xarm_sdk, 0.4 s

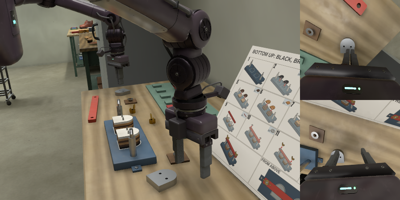R 471 -361 57, 1 0 -100, 32 -95 0, 70. L 479 425 57, 1 0 -100, -36 93 0, 3. Base. Camera 236 -891 398, 26 91 -31, 95 -30 -7
right.set_servo_cartesian([470.5, -361.5, 56.8, -180.0, -0.4, 18.4])
right.set_gripper_position(538)
left.set_servo_cartesian([479.5, 425.4, 56.7, -179.7, 0.3, -159.0])
left.set_gripper_position(25)
base.move(0.0, 0.0, 0.0)

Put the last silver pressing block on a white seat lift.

right.set_servo_cartesian([417.0, -323.7, 57.1, -179.9, 0.0, 14.7])
left.set_servo_cartesian([482.8, 416.0, 56.3, -179.8, 0.3, -157.5])
left.set_gripper_position(541)
base.move(0.2, 0.0, 0.0)
